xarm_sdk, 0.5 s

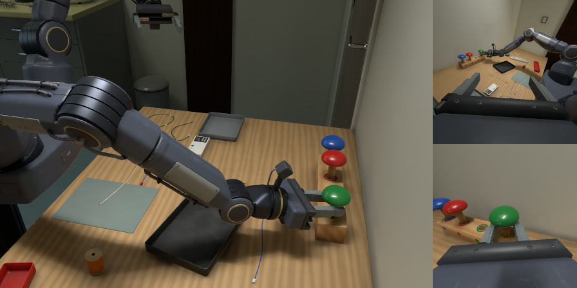R 799 -266 84, 96 19 -21, 20 -98 0, 36. L 381 282 314, 27 -94 -22, -95 -30 7, 110. Base. Camera 552 -881 615, 0 85 -52, 100 0 0
right.set_servo_cartesian([798.8, -265.7, 84.2, 179.0, -78.1, 12.5])
right.set_gripper_position(277)
left.set_servo_cartesian([380.5, 282.4, 314.2, 162.2, -76.5, -55.5])
left.set_gripper_position(850)
base.move(0.0, 0.0, 0.0)

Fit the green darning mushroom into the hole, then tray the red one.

right.set_servo_cartesian([737.0, -257.7, 101.9, 177.8, -76.9, 13.5])
right.set_gripper_position(362)
left.set_servo_cartesian([380.2, 282.1, 314.4, 162.5, -76.6, -55.7])
